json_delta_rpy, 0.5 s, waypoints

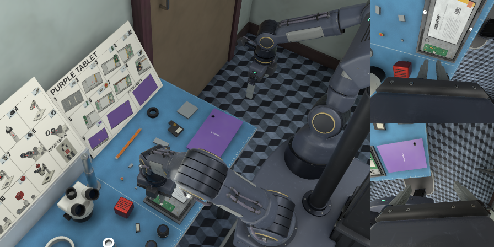R 321 -239 1012, 0 0 -100, 0 -100 0, 110. L 399 251 882, 0 0 -100, -98 -20 0, 19. Base. Camera -15 768 2161, 31 -51 -80, -84 -55 2

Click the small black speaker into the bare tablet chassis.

{"right": {"position": {"x": 0.4, "y": 0.5, "z": -0.1}}, "left": {"position": {"x": 16.1, "y": 89.8, "z": -27.8}, "rotation": {"roll": 0.0, "pitch": -0.1, "yaw": 24.8}, "grip": 0.19}, "base": {"forward": -0.1, "left": -0.1, "turn_left": 0.0}}
